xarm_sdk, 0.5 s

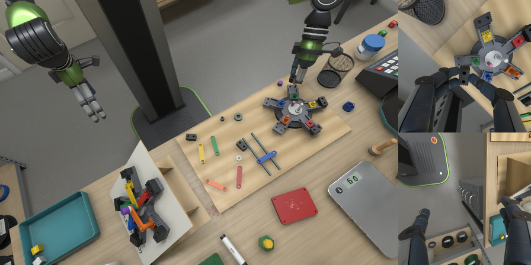R 191 -221 164, 29 0 -96, 96 0 29, 126, tips 0 -75 146, 12 74 147, -12 74 147. L 419 378 112, 0 4 -100, 69 -72 -3, 15, tips 0 15 145, 12 -17 147, -12 -17 146. Base. Camera 685 -86 697, -40 15 -90, 50 86 -8
right.set_servo_cartesian([190.7, -220.7, 163.9, 162.9, -0.1, 90.0])
right.set_gripper_position(850)
right.move_thumb(0.0, -74.9, 145.6)
right.move_index(11.5, 73.7, 146.7)
right.move_middle(-11.5, 73.7, 146.7)
left.set_servo_cartesian([419.4, 377.7, 111.5, -178.4, -1.6, 43.9])
left.set_gripper_position(99)
left.move_thumb(0.0, 14.9, 145.2)
left.move_index(11.5, -17.0, 146.8)
left.move_middle(-11.5, -16.7, 146.4)
base.move(0.0, 0.0, 0.0)

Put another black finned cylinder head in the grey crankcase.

right.set_servo_cartesian([190.8, -220.8, 163.8, 162.9, 0.0, 90.0])
right.move_index(11.5, 73.6, 146.8)
right.move_middle(-11.5, 73.6, 146.8)
left.set_servo_cartesian([412.3, 397.5, 73.2, -178.1, -2.5, 52.9])
left.set_gripper_position(0)
left.move_thumb(0.0, 9.0, 143.2)
left.move_index(11.5, -10.3, 144.8)
left.move_middle(-11.5, -10.8, 144.5)
base.move(-0.1, 0.2, 0.0)
